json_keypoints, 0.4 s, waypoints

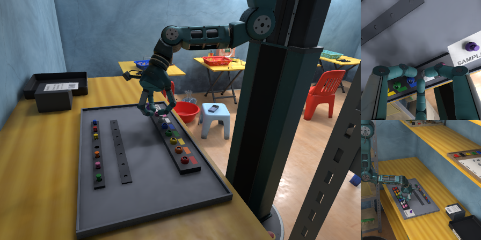R 356 -84 52, 2 1 -100, -94 -33 -2, 18, tips 0 -18 137, 15 9 137, -15 9 137. Base. Camera 671 536 394, -50 -74 -46, -84 54 5
{"arm": {"points": [353.7, -85.1, 172.1, 374.4, -77.7, 52.6, 338.1, -90.4, 51.7], "thumb": [0.0, -17.7, 137.0], "index": [15.1, 8.7, 136.9], "middle": [-15.0, 8.7, 136.8]}, "base": [0.0, 0.0, 0.000]}

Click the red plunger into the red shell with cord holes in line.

{"arm": {"points": [484.4, -113.2, 171.5, 504.5, -113.9, 51.6, 465.6, -113.5, 51.4], "thumb": [0.0, -17.2, 137.0], "index": [15.3, 8.7, 136.8]}, "base": [-0.1, 0.0, 0.000]}
